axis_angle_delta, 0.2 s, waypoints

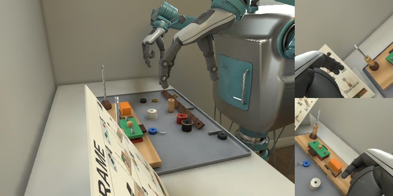R 447 -92 202, -9 26 -96, 95 30 -1, 30, tips 15 16 125, 15 78 126, 6 44 74. L 503 306 256, 0 0 -100, -100 0 0, 96, tips 15 12 123, 21 -106 124, 4 -106 125. Base. Camera 708 698 384, -26 -89 -37, -96 28 -1

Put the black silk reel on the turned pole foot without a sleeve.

right position: -1.9 8.2 -5.0; rotation: 0.51 0.11 0.85 4.0; gripper: 3.0; thumb: 0.1 0.0 0.0; index: 0.0 0.0 0.0; middle: 0.0 0.0 0.0
left position: 0.0 0.0 0.0
base: 0.0 0.0 0.0
